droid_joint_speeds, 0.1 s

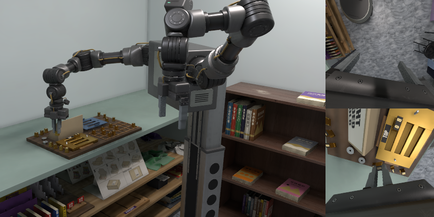R joints 80 41 -93 84 -79 -9 78, 559 -348 103, 4 -3 -100, -82 57 -5, 14. L joints -9 130 13 113 -74 36 126, 383 505 419, 0 0 -100, 0 100 0, 110. Torso joints 840. Base. Camera 888 1362 762, -46 -84 -30, -88 47 4

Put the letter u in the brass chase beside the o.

[0.40, 0.39, -0.84, 0.89, 0.39, 0.01, 1.81, 1.00, 0.00, 0.00, -0.01, -0.02, -0.01, 0.00, -0.03, 0.00, -0.003, 0.000, 0.000, 0.00]
